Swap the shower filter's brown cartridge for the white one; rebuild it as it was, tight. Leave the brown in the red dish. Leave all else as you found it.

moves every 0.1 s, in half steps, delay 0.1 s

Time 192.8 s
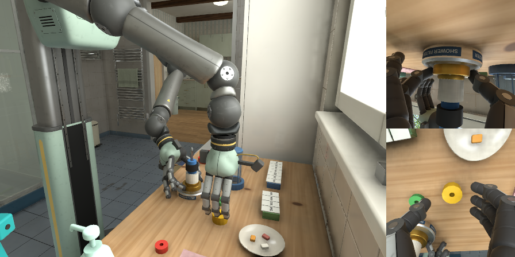C515 R516584383500600500464500407064t500458645i523540647m500540647r477540647e454471394 L495589418553563443573500568052t500537644i523422645m500467646r477422645e479502523

R494496502
hold
hold
R494520502t500503500i500496500m500497500r500496500
R492540502t500507500i500493500m500493500r500493500e501546566
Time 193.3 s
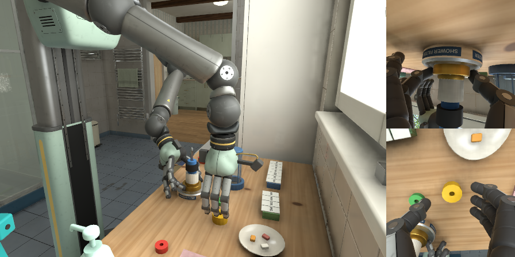C515 R516584382500600500464500407064t500458645i523540647m500540647r477540647e454471392 L495589418553563443573500568052t500537644i523422645m500467646r477422645e479502523

R495540506t500510500i500490500m500490500r500490500e497548568
R499528502t500512500i500489500m500488500r500489500
R497514503t500512500i500489500m500488500r500489500
Rt500504499i500498499m500498499r500498499
Rt500509498i500495499m500495499r500495499
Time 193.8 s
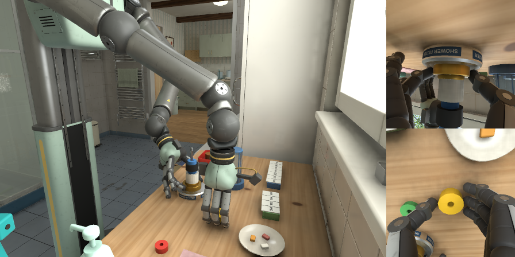C515 R516593383500600500464500407039t500471645i523527647m500527647r477526647e453480405 L495589418553563443573500568052t500537644i523422645m500467646r477422645e479502523

Rt500501500i500498500m500499500r500498500
Rt500505499m500497500r500498500
Rt500510497i500496499m500493498r500496499
Rt500517495i500493498m500490497r500493498
R494494500t500516495i500493498m500489497
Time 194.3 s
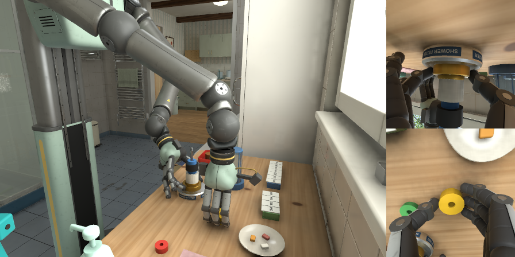C515 R516593383500600500464500407035t500474644i523523646m500528647r477523646e453480405 L495589418553563443573500568052t500537644i523422645m500467646r477422645e479502523

R491474498i500494499m500486497r500494499e509466460
R494446500i500496499m500482496r500496499e511430417
R497416503t500510497m500483496r500498500
R492400507t500508498i500499500m500486497
R488390516t500506499i500500501m500488498r500501501
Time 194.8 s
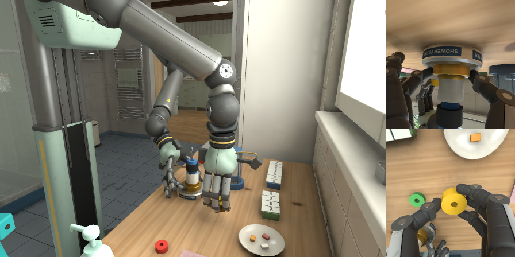C515 R516580383500600500463500407034t500478644i523517645m500530647r477517644e454467389 L495589418553563443573500568052t500537644i523422645m500467646r477422645e479502523

R479394529t500505499i500501501r500502501
R472406546t500504499i500502501m500489498r500503501
R465420563t500502500i500503501m500490499r500503501
R456442578t500501500i500504501m500491499r500503501
R451458588t500501500m500492499r500503501
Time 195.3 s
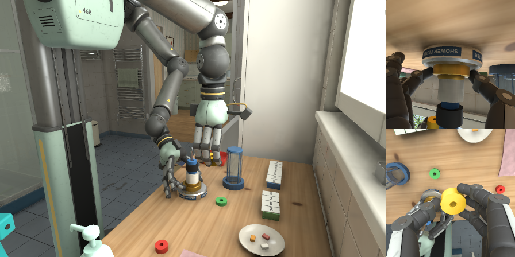C515 R509555394501600500464500407035t500476645i523519646m500529648r477519646e449448372 L495589418553563443573500568052t500537644i523422645m500467646r477422645e479502523

R448478591t500501499
R451492588m500494498r500502500
R460500570t500501500i500501500
R472500552t500503499m500493498
R485500525t500507498i500498499m500492498r500498499
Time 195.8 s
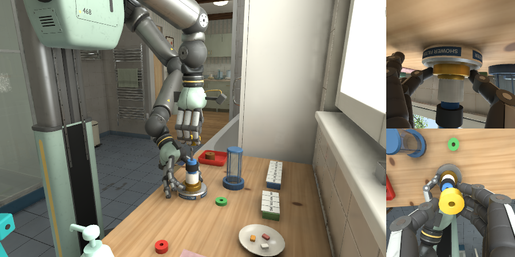C515 R498551415500600500464500407036t500473645i523522646m500527647r477522646e449446371 L495589418553563443573500568052t500537644i523422645m500467646r477422645e479502523

R493500511t500511497i500496499m500491498r500496499
Rt500513497i500495499m500490498r500495499
Rt500512497m500489497
Rt500509498m500489498r500498500
Rt500506499i500501500m500490498r500501501
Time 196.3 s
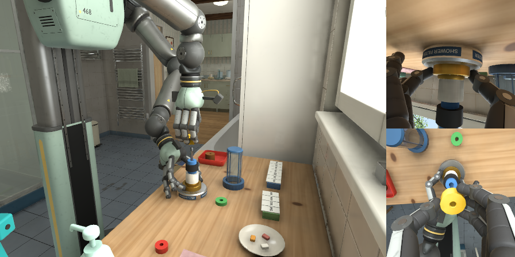C515 R497551417500600500464500407034t500477645i523518646m500529647r477518645e449446372 L495589418553563443573500568052t500537644i523422645m500467646r477422645e479502523

R500500500t500503499i500502500m500491498r500502500
R502500499t500502499i500503500r500503500
Rt500501499m500492498r500503500
Ri500502501
Rt500503499m500491498
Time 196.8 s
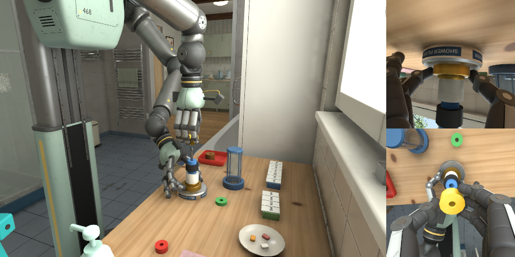C515 R497552417500600500464500407035t500474645i523520646m500528647r477520646e450446372 L495589418553563443573500568052t500537644i523422645m500467646r477422645e479502523

Rt500507498i500499500m500491498r500499500
R498504501t500511497i500496499m500489497r500497499
R498512499t500512497
R498520499t500511497
R498522501t500508498i500499500m500490498r500499500
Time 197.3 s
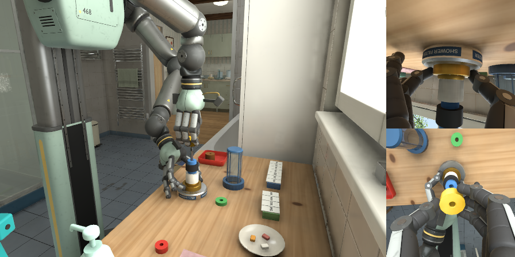C515 R497554417500600500464500407034t500476645i523518645m500528647r477519645e450447373 L495589418553563443573500568052t500537644i523422645m500467646r477422645e479502523

R498518501t500506499m500490498r500501501
Rt500504499i500501500m500491498
Rt500503499i500502500m500492498r500502501
Rt500502500i500503501r500502501
Rt500502500m500493499
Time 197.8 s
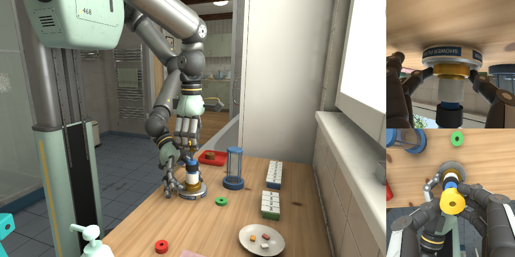C515 R497557417500600500464500407035t500475645i523519646m500528647r477520646e450449373 L495589418553563443573500568052t500537644i523422645m500467646r477422645e479502523

R498508501
R499526502r500501500
R499538502t500503499i500501500r500501500
R498538501t500502499m500495499
R498526501r500501500
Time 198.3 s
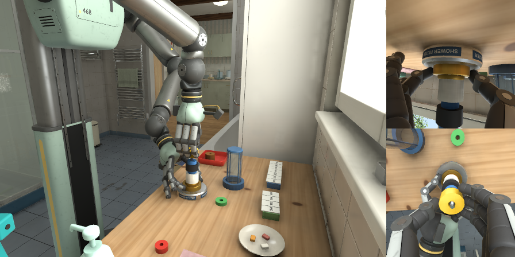C515 R497562417500600500464500407035t500474645i523521646m500527647r477521646e450453375 L495589418553563443573500568052t500537644i523422645m500467646r477422645e479502523

R498512501i500501500
Rt500504499m500493499
Rt500506499i500499500r500499500
Rt500507498i500498499m500492498r500498499
Rt500503499i500499500m500496499r500499500
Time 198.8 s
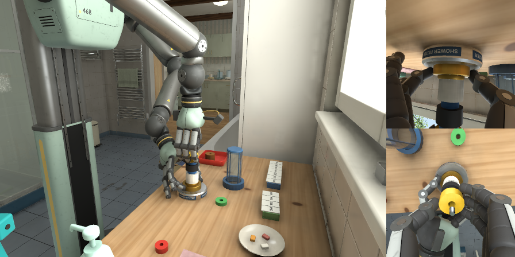C515 R497566417500600500464500407035t500474645i523522646m500527647r477522646e450455375 L495589418553563443573500568052t500537644i523422645m500467646r477422645e479502523

R498500501t500499500i500501500m500500499r500501500
Rm500501500
R498500501t500498500i500502500r500502500
Rt500498500i500503500m500501500r500502500
Rt500498500m500501500r500503500
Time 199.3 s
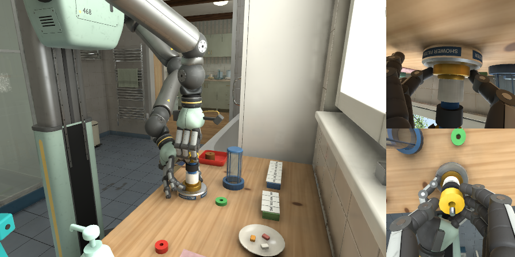C515 R497566417500600500464500407038t500473645i523522646m500529647r477522646e450455375 L495589418553563443573500568052t500537644i523422645m500467646r477422645e479502523

R498486501t500495500i500506500m500505500r500506500
R498462501t500492500i500510500m500507500r500510500
R507440496t500490499i500512500m500509499r500512500
R519432486m500506499
R540448473t500495500m500503500
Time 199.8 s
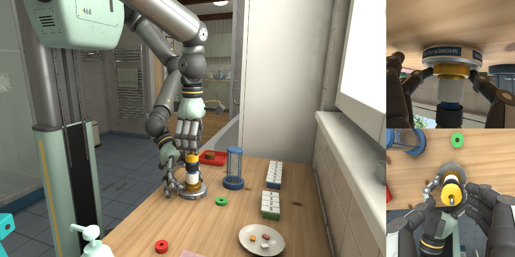C515 R498557416500600500464500407053t500465645i523533646m500536647r477533646e450451374 L495589418553563443573500568052t500537644i523422645m500467646r477422645e479502523

R561484459
R570518454m500499500
R567544457m500499500
R551562468
R536576475
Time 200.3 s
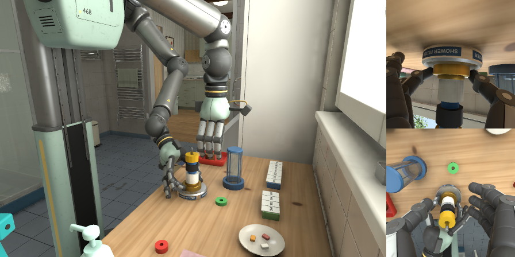C515 R515559405499600500464500407058t500461645i523536646m500537647r477536646e454450380 L495589418553563443573500568052t500537644i523422645m500467646r477422645e479502523

R521584485
R510590493
R503584497
R499566498
R498540501
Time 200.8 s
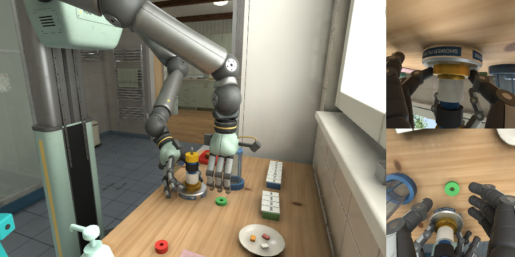C515 R520582402499600500464500407058t500461645i523536646m500537647r477536646e457466398 L495589418553563443573500568052t500537644i523422645m500467646r477422645e479502523

R496516501
hold
hold
hold
hold
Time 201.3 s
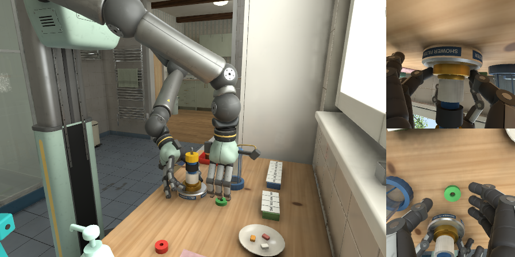C515 R520586402500600500464500407058t500461645i523536646m500537647r477536646e457471403 L495589418553563443573500568052t500537644i523422645m500467646r477422645e479502523

R494496500
hold
R494496500
hold
hold
hold
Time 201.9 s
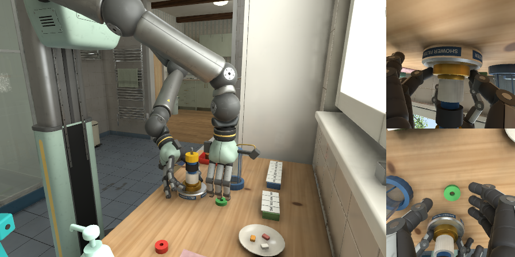C515 R520585402500600500464500407058t500461645i523536646m500537647r477536646e457470402 L495589418553563443573500568052t500537644i523422645m500467646r477422645e479502523

R492518500t500504500i500497500m500496500r500497500
R487538500t500507500i500493500m500493500r500493500
R490542501t500510500i500490500m500490500r500490500e488550564
R496530501t500512500i500488500m500488500r500488500e487546562
R497516505t500503500i500499500m500499500r500499500e489530539
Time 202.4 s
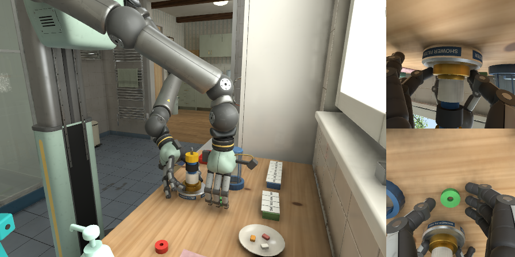C515 R518593402500600500464500407045t500468645i523530646m500530647r477530646e456477410 L495589418553563443573500568052t500537644i523422645m500467646r477422645e479502523

Rt500505499i500498500m500497500r500498500
R494502500t500511497i500495499m500494499r500496499
Rt500515495i500491498m500491498r500491498e503494489
R494498500t500513496
Rt500510497i500494499m500491498r500494499
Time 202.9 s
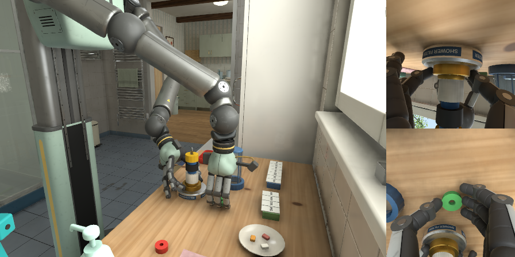C515 R519594402500600500464500407030t500478643i523523646m500525646r477523646e455480414 L495589418553563443573500568052t500537644i523422645m500467646r477422645e479502523

Rt500508498m500489498r500496500
R492494500i500497500
R491474498m500488498r500498500e507476467
R493448498t500508498i500498500m500487497r500498500e511454432
R496418501m500486497
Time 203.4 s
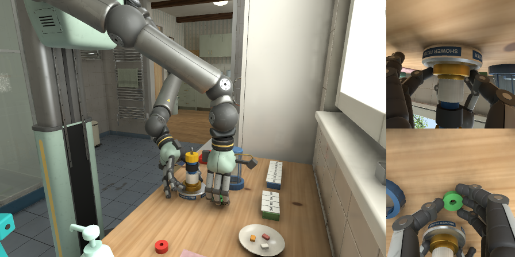C515 R519591402500600500464500407028t500481643i523516645m500526647r477517645e456476409 L495589418553563443573500568052t500537644i523422645m500467646r477422645e479502523

R493398504
R485392507t500506498m500488497
R475398514t500505499i500501501m500490498r500501501
R462406526t500503500i500502501r500502501
R448416536t500502500m500491498
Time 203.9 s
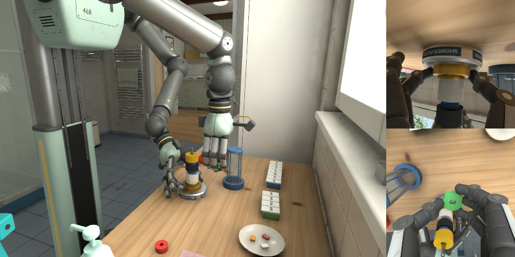C515 R515564404501600500464500407028t500480644i523516645m500526647r477516645e455456384 L495589418553563443573500568052t500537644i523422645m500467646r477422645e479502523

R434440545t500501500i500502500m500492498r500502500
R425462550i500503501m500493499r500503501
R433482543t500501500m500494499
R451494531t500501500
R474500518t500501500i500502500m500495499r500502500
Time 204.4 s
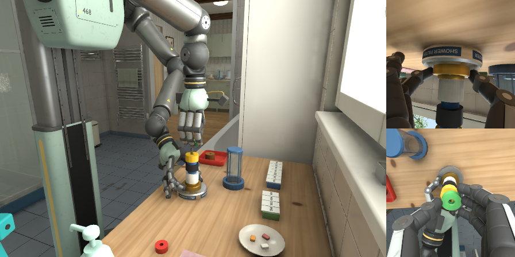C515 R500552415500600500464500407029t500478645i523519646m500524647r477519646e449448372 L495589418553563443573500568052t500537644i523422645m500467646r477422645e479502523

R490500507m500496499
Rt500501500
hold
Rt500502499
Rt500503499i500499500r500499500
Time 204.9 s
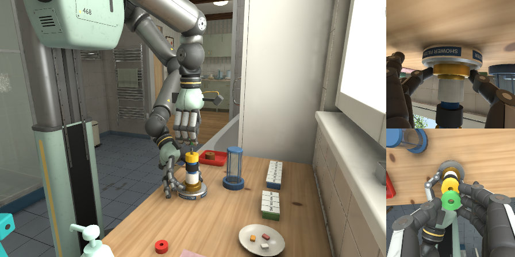C515 R497552417500600500464500407029t500476645i523521646m500524647r477521646e449448372 L495589418553563443573500568052t500537644i523422645m500467646r477422645e479502523

R500500500t500504499m500496499
R501502502t500505499m500495499
R501500502i500499500r500499500
hold
R498498501t500503499
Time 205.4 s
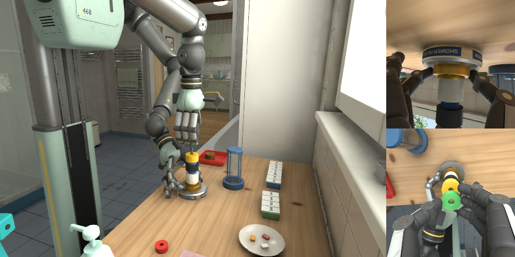C515 R497553417500600500464500407029t500478645i523520646m500524647r477520646e449449372 L495589418553563443573500568052t500537644i523422645m500467646r477422645e479502523

Rt500502499m500495499
R498502501t500501499i500501500r500501500
R500510500m500496499
R500518500
R498522501t500504499m500496499
R498518501t500507499i500498500m500495499r500498500
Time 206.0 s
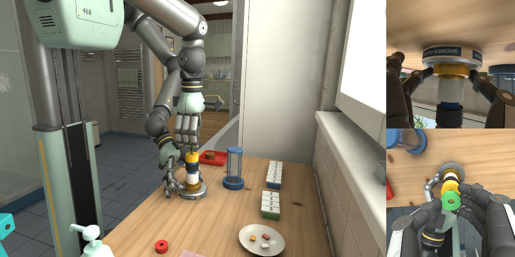C515 R497555417500600500464500407029t500476645i523520646m500523647r477520646e449450373 L495589418553563443573500568052t500537644i523422645m500467646r477422645e479502523

Rt500508498m500494499
Rm500493498r500497499
Rt500505499r500499500
Rt500503499m500493498
R498506501t500502499i500501500m500494498r500501500
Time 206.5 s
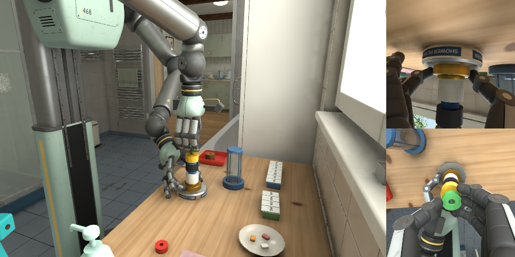C515 R497557417500600500464500407028t500478645i523518646m500524647r477518646e449451373 L495589418553563443573500568052t500537644i523422645m500467646r477422645e479502523

R498520501t500502499
R498524501t500502500m500495499r500502500
Ri500501500
Rt500502499m500496499
hold
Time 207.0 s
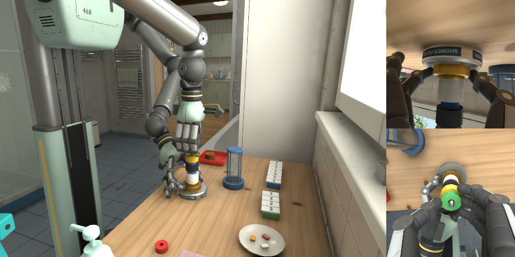C515 R497561417500600500464500407029t500477645i523519646m500524647r477519646e449453374 L495589418553563443573500568052t500537644i523422645m500467646r477422645e479502523

Rt500502499
R498500501t500501500m500498500
R498502501t500500501m500500501
Rm500501500
Rt500499500i500501500m500501500r500501500
Rt500499500i500502500r500502500
Rt500498500m500502500r500503500
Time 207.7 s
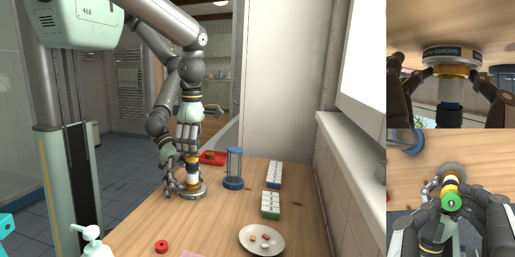C515 R497562417500600500464500407031t500476646i523520646m500525648r477520646e449454374 L495589418553563443573500568052t500537644i523422645m500467646r477422645e479502523

R498484501t500495500i500506500m500505500r500506500
R498456499t500492499i500509500m500508499r500509500
R493446477t500489499i500512500m500509499r500511500
R482458441m500506499
R474476414m500503500
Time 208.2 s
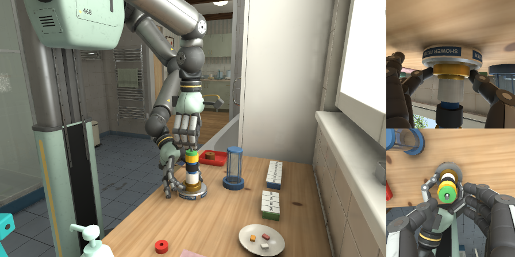C515 R497555415500600500464500407044t500470645i523528646m500531647r477529646e448449371 L495589418553563443573500568052t500537644i523422645m500467646r477422645e479502523

R472490400
R472498398t500499500
R474500399
R475500401
R472504400
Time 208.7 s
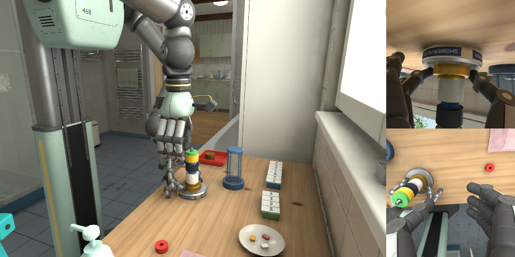C515 R489552386500600500464500407053t500464645i523534646m500535647r477533646e434445356 L495589418553563443573500568052t500537644i523422645m500467646r477422645e479502523

R474516406
R476534411e467508481
R479554423e481520491
R484570438e494532502
R487586456
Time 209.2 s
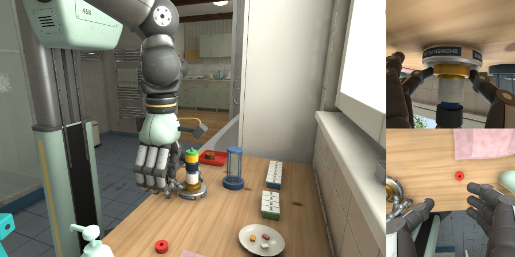C515 R483561362500600501464500407053t500464645i523534646m500535647r477533646e423447348 L495589418553563443573500568052t500537644i523422645m500467646r477422645e479503523

R493594475
R495588491
R498572499
R499544502
R499518502
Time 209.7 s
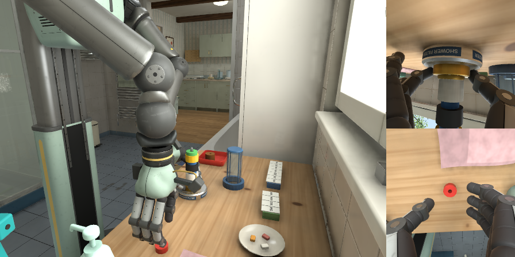C515 R481584356499600500464500407053t500464645i523534646m500535647r477533646e426460353 L495589418553563443573500568052t500537644i523422645m500467646r477422645e479502523

hold
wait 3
R501496502
hold
hold
hold
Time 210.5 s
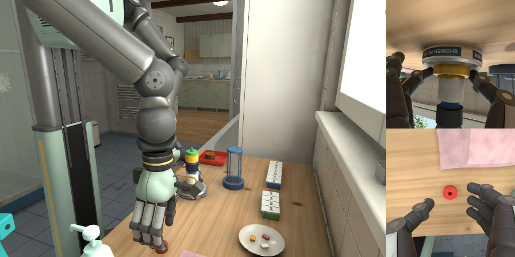C515 R482585357500600500464500407053t500464645i523534646m500535647r477533646e427461354 L495589418553563443573500568052t500537644i523422645m500467646r477422645e479502523

R500516506t500503500i500497500m500496499r500497500
R498536509t500507500i500493500m500493499r500494500
R498540507t500510500i500490500m500490500r500490500
R499532504t500512500i500488500m500489500r500489500
R499518502t500509500i500493500m500493500r500493500
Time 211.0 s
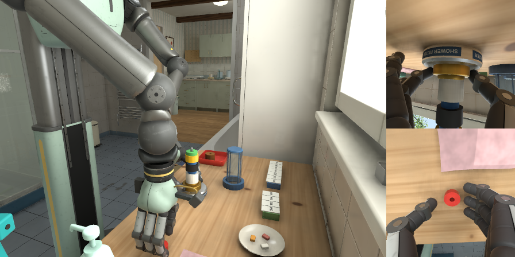C515 R482592357500600500464500407040t500470645i523527646m500528646r477527646e429466357 L495589418553563443573500568052t500537644i523422645m500467646r477422645e479502523

Rt500504499i500499500m500499500r500499500
Rt500501500i500500501m500499500r500500501
Rt500503500i500497500m500496500r500497500
Ri500496500r500496500
Rt500501500i500499500m500500501r500499500
Rt500505498i500497499m500498499r500497499
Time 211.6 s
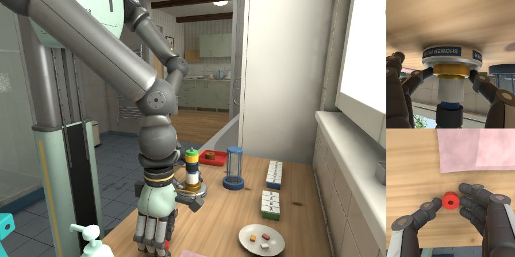C515 R482594358500600500464500407026t500477645i523521647m500521646r477521647e429467358 L495589418553563443573500568052t500537644i523422645m500467646r477422645e479502523

R498494501t500510497i500495499m500496499r500495499
R498474501t500512496i500494498m500494498r500494498
R499448502t500510497m500493498
R499420504i500496499m500490497r500496499
R500402506500498500500m500488497
